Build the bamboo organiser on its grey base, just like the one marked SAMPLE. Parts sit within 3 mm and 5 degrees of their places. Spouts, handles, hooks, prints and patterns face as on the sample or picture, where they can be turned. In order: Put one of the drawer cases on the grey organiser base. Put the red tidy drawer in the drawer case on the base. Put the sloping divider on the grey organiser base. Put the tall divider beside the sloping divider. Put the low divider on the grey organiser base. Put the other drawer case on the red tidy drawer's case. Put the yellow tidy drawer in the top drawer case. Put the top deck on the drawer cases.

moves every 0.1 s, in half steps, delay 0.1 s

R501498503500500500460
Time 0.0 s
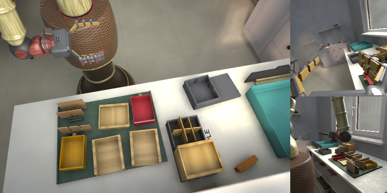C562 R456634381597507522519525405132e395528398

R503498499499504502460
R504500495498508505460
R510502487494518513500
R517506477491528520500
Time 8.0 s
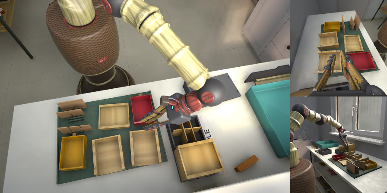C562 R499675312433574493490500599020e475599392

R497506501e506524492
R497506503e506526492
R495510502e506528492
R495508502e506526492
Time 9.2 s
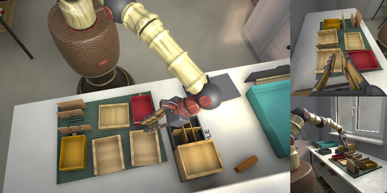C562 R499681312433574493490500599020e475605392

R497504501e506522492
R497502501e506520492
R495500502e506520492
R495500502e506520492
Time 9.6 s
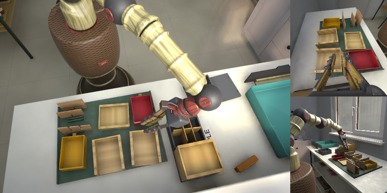C562 R499682312433574493490500599020e475606392

Re506520492
R497496501e506518492
Re506518492
hold
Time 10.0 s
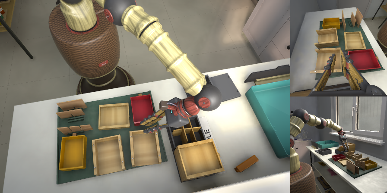C562 R499682312433574493490500599020e474607392

hold
R494502504
R489512506
R483526510502500501500
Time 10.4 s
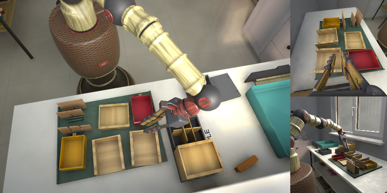C562 R498684312433574493490500599021e474607392

R477538512
R478544510503500499500
R480544506
R484540502
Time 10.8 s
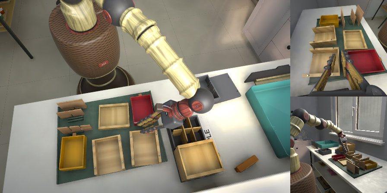C562 R494693314433574494490499599020e473609392

R486538502
R488532501
R490526502
R493514501
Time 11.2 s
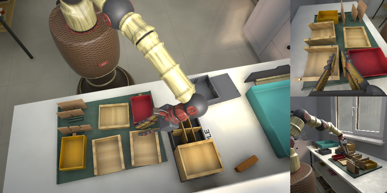C562 R493700314433574494490498599020e472612392

Re512502488
hold
hold
Re509506489
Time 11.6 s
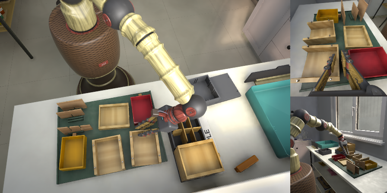C562 R493700314433574494490499599020e472611391

hold
hold
R497496501500500500479
hold
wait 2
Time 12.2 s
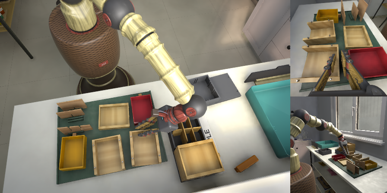C562 R493700314433574494490499599020e473611391

hold
hold
hold
hold
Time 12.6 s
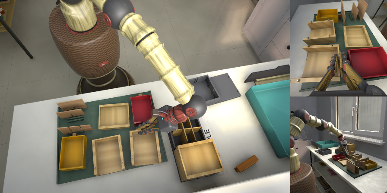C562 R493700314433574494490499599005e473611391

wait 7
Re519450476
hold
hold
hold
R497492503
R497482503
R497462503
R497438501
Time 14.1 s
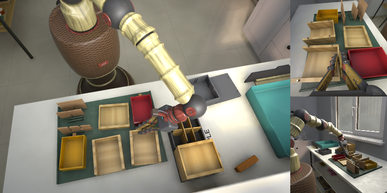C562 R493699314433574495490498599005e472609392

R498412499
R497390501
R497378501
R499374502
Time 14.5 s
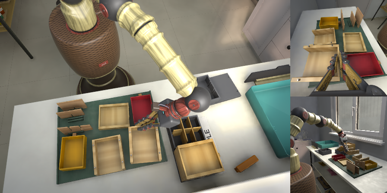C562 R493678314434574494490498599005e470597394

R510388507499488502500
R534410513497468501500
R556442522497450501500
R565468526497442501500
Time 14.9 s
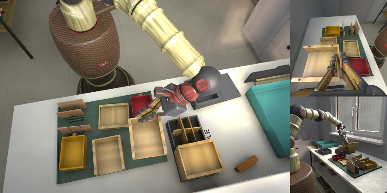C562 R499661316436574481471499596005e470586402

R565490526500440500500
R566502524500440500500
R566506524499440497500
R568510525499438497500
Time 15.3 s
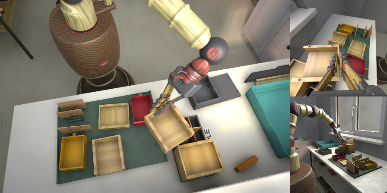C562 R511660320446574460439498579005e469578414

R567510527499438497500
R567512527498440499500
R568512525499440497500
R568514525499440497500
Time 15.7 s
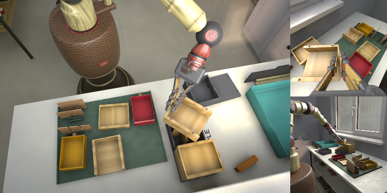C562 R527664326471574439409498542005e466573424

R568512525499440497500
R567514527499440497500
R569512528501438498500
R567512527501438498500
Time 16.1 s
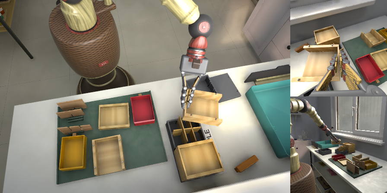C562 R539667331495573432400499506005e461570429

R569510526499440497500
R567512527499440497500
R567512527501440498500
R567512527502438496500
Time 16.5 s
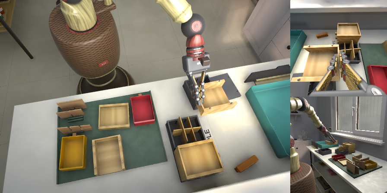C562 R554671337523573436407498464005e459568430

R567512527502438496500
R567512527502440496500
R565510526501442498500
R560510522501446498500
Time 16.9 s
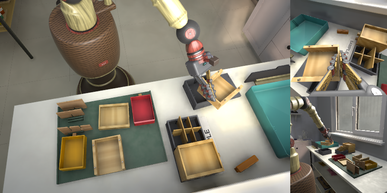C562 R569674343549574454433499426005e464561424

R556510522501448498500e567454427
R560514528503442499500e554488436
R564524543504432500500
R558532552509430504500
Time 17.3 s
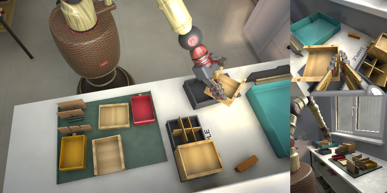C562 R577673342558571460445498417005e471555417

R540544553511440509500
R518536539509458510500
hold
hold
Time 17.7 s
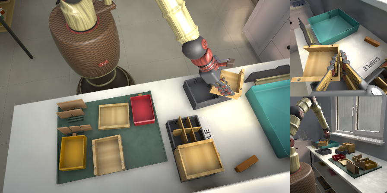C562 R584679349564575482473500404005e475558412

hold
hold
hold
hold
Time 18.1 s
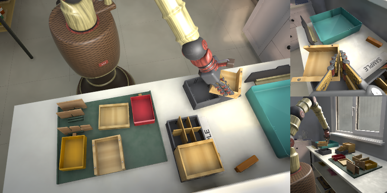C562 R584678349564575482472500404005e475558412

R496496500
hold
hold
hold
R501496503503494499500
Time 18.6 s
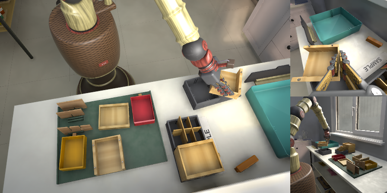C562 R584678349564575482472500404005e475558411

R510498507503486499500
R523502512501474498500
R538506519501464498500
R550510524501454498500
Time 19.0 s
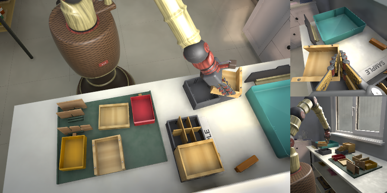C562 R588679351566575490485501401005e477562408

R556512527501448498500
R551516527501450498500
R542514523501458498500
R528514517501472498500
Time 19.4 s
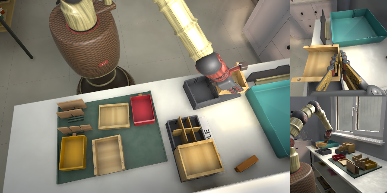C562 R599683356565575513518501402005e484575402

R513510510501484498500
R502504505
hold
hold
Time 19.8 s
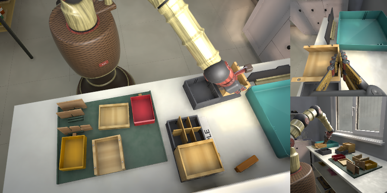C562 R602686357564574520528501404005e486579400

hold
hold
R497494503
hold
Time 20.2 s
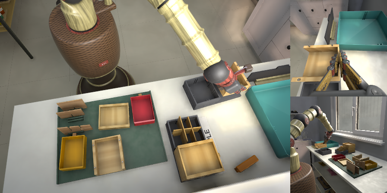C562 R602686357564574520528501404005e486579400

hold
R497494501
hold
hold
R497504503502498501500
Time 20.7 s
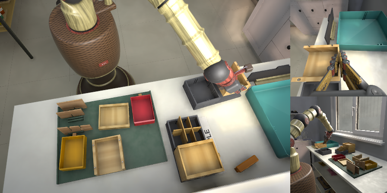C562 R602686357564574520528501404005e486579400

R497514503
R497526503501496503500
R497530503
R497534503
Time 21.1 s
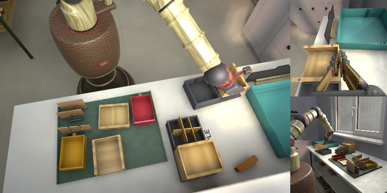C562 R602691358562575521531502405005e488582399

R495534502
R496524500
R496514500
R497508501
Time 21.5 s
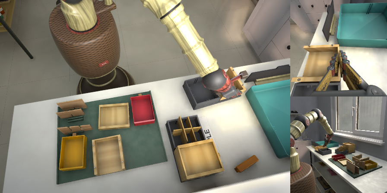C562 R602697358562575521531502405005e489586398

R497506501
R497504501
R497504501
hold
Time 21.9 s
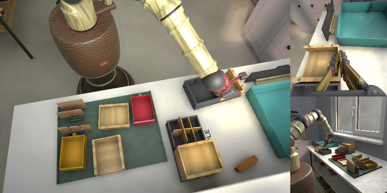C562 R602698358562575522530502405005e489587398

R497504503
hold
hold
R497494501
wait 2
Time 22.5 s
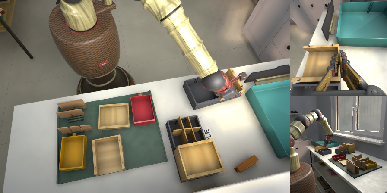C562 R602698358562575522530502405005e489587398

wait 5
R497496501500500500512
R497500501
R497502501
hold
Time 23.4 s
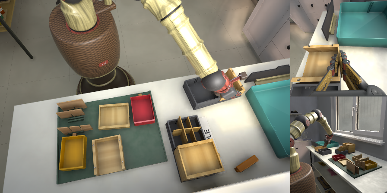C562 R602699358562575521530502405008e489587398

hold
hold
hold
R495494502
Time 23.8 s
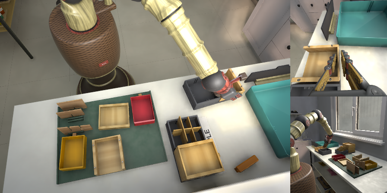C562 R602699358562575522530502405018e489587398

hold
hold
hold
R496486500
R493472501
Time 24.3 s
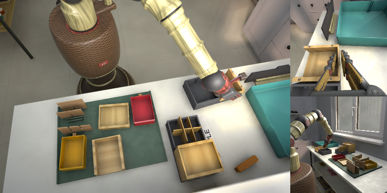C562 R602699358562575522530502405018e489587398

R489448500
R481432498
R460426498
R435434500501502498500
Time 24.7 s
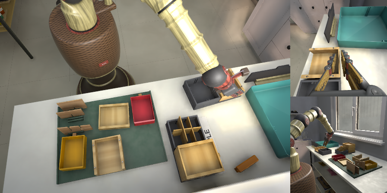C562 R598688357562575521530502405018e485578400

R410454500502502496500
R397472501502504496500
R386490500502504496500
R383496499502504496500
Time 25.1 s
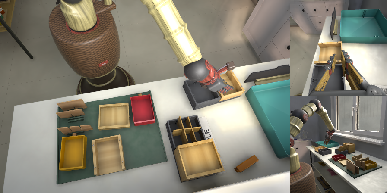C562 R579681357565573520527501404018e473565401

R380502500502504496500
R379502502502504496500
R377504503500504496500
R377504501500504496500
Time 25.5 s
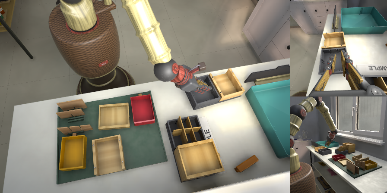C562 R555682357568571518524501403018e460556401

R377504501502504496500
R377504501502504496500
R377504501502504496500
R377504501502504496500
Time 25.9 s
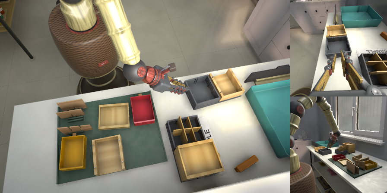C562 R531683357571568515521501402018e447551401

R378504499502504496500
R378506499500504496500
R380506500499504497500
R381506502501504498500
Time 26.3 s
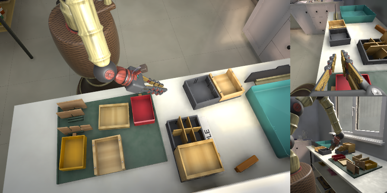C562 R504684357574566513517500401018e434549400

R395508500501502498500
R412512501502502496500
R444516499501502498500
R467516501
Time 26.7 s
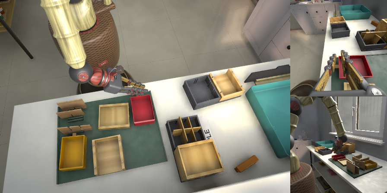C562 R489687357576564512515500401018e425549397

R488510501
hold
hold
hold
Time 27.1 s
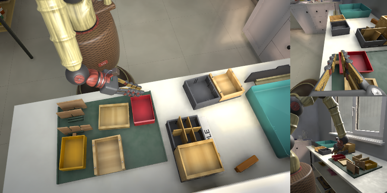C562 R488688357576564512515500401018e424550396

R502502501
R508510501
R514522502
R521530503500498500500
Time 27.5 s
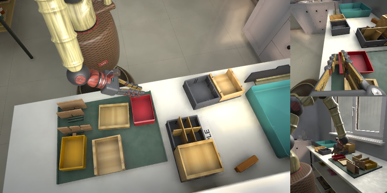C562 R489690357576564512515500401018e426552395

R518534504
R513534501
R507532503
R507530503
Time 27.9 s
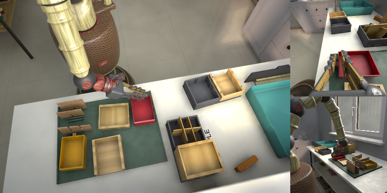C562 R493699357575564513516501401018e429557390

R505524502
R504518502
R501510503
hold
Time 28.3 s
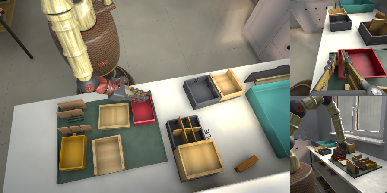C562 R494702357576564513516501401018e430561387

hold
R499496502500500500482
hold
hold
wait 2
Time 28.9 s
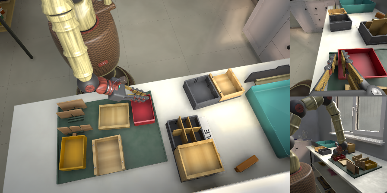C562 R494702357576564513516501401015e430560387

hold
R499498502
hold
R499496502
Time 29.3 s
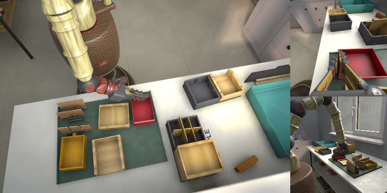C562 R494702357576564513516501401002e430561387

R499488502
R499476502
R499454502
R501438503
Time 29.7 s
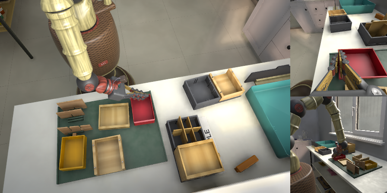C562 R494698357576564513516501401002e429557390

R505426504500500500500
R514426508
R537436514
R562450523500498500500
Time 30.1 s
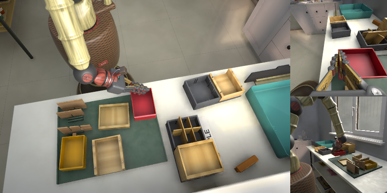C562 R497685358575565512516501401002e429548399

R583466530498496499500
R592476534498496499500
R598484536499496497500
R599490537499496497500
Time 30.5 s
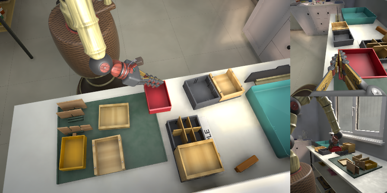C562 R515680364575565514518500402002e438546406

R604492537498496499500
R606494538496496498500
R606494538496496498500
R606494538497496497500
